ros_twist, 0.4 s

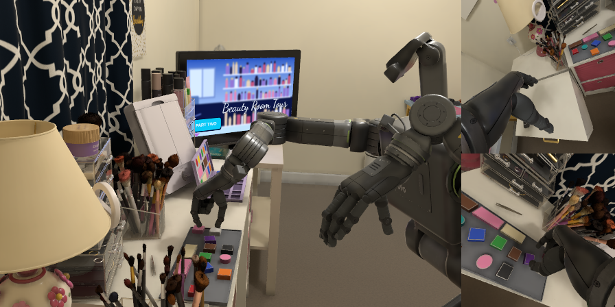R 616 -121 66, -2 0 -100, 94 -34 -2, 19, tips 15 23 125, 15 71 126, 7 43 74, -10 40 66, -22 39 59. L 444 308 228, 0 0 -100, -100 0 0, 96, tips 15 12 123, 21 -106 124, 4 -106 125, -13 -107 122, -28 -104 102. Camera 837 956 568, -24 -93 -28, -97 24 3

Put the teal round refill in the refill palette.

right_twist: {linear: {x: 0.073, y: 0.233, z: 0.000}, angular: {x: -0.01, y: -0.03, z: 0.00}}
right_gripper: {position: 0.019}
right_thumb: {thumb_x: 0.000, thumb_y: 0.000, thumb_z: 0.000}
right_index: {index_x: 0.000, index_y: 0.000, index_z: 0.000}
right_middle: {middle_x: 0.000, middle_y: 0.000, middle_z: 0.000}
right_ring: {ring_x: 0.000, ring_y: 0.000, ring_z: 0.000}
right_little: {little_x: 0.000, little_y: 0.000, little_z: 0.000}
left_twist: {linear: {x: 0.000, y: 0.001, z: 0.000}, angular: {x: 0.00, y: 0.00, z: 0.00}}
left_gripper: {position: 0.096}
left_thumb: {thumb_x: 0.000, thumb_y: 0.000, thumb_z: 0.000}
left_index: {index_x: 0.000, index_y: 0.000, index_z: 0.000}
left_middle: {middle_x: 0.000, middle_y: 0.000, middle_z: 0.000}
left_ring: {ring_x: 0.000, ring_y: 0.000, ring_z: 0.000}
left_little: {little_x: 0.000, little_y: 0.000, little_z: 0.000}
